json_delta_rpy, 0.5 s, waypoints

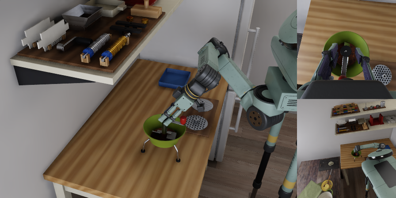R 633 75 184, 56 -11 -82, -18 -98 0, 48. Base. Camera 638 1049 945, 6 -82 -57, -100 -7 0

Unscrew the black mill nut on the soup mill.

{"arm": {"position": {"x": 5.8, "y": 1.3, "z": 18.7}, "rotation": {"roll": 6.7, "pitch": 32.2, "yaw": 0.3}}, "base": {"forward": 0.1, "left": 0.0, "turn_left": 0.0}}
